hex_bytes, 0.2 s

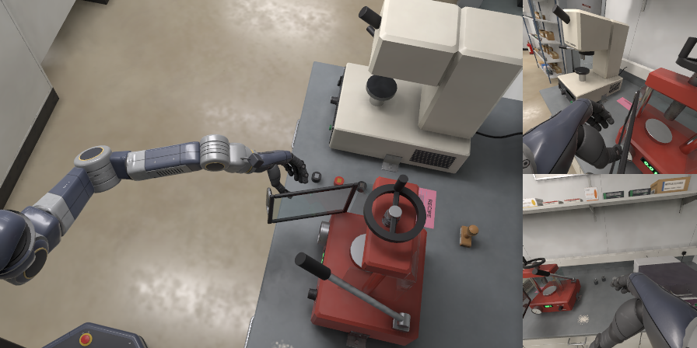R -219 918 21, 43 73 53, 84 -11 -53, 96, tips 15 -12 123, 21 106 124, 4 106 125, -13 107 122, -28 104 102. L 107 1132 552, 54 71 -46, -65 1 -76, 39, tips 15 -21 124, 21 -74 125, 4 -74 126, -12 -75 122, -27 -77 110. Camera 2260, 2 89 46, 100 -2 0

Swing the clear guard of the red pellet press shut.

80080080080080080000080080080080080080080080080080080080080080080091392991A8168017E69367FF80E7FE800800800800800800800800800800800800
